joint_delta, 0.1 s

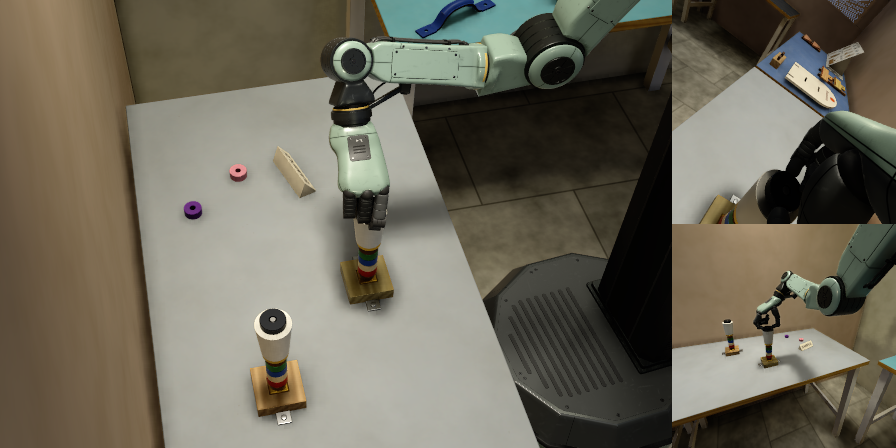R joints 7 27 75 37 -99 -81, 633 59 1007, 0 0 -100, 14 99 0, 23, tips 22 27 129, 22 84 131, 8 53 89, -14 48 80. Torso joints 832. Camera 1012 1035 2228, -20 -61 -77, -95 30 1

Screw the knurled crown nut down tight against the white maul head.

R502473544491532571483t500507498i501493497m500500496r500500496
